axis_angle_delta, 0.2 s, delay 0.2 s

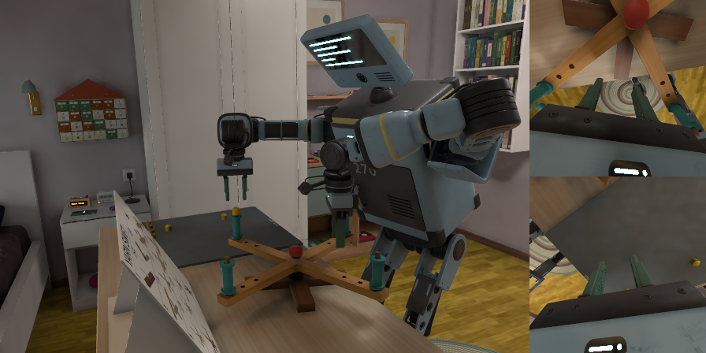R 502 -227 152, 0 -2 -100, 89 -46 1, 42. L 441 172 122, -1 -1 -100, -56 -83 1, 52. Base. Camera 1079 838 482, -53 -82 -22, -84 55 -3

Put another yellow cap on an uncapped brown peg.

right position: -4.5 -8.2 -2.2; rotation: 0.06 0.85 0.52 0.4
left position: -3.9 -6.1 0.0; rotation: 0.01 0.01 1.00 32.6
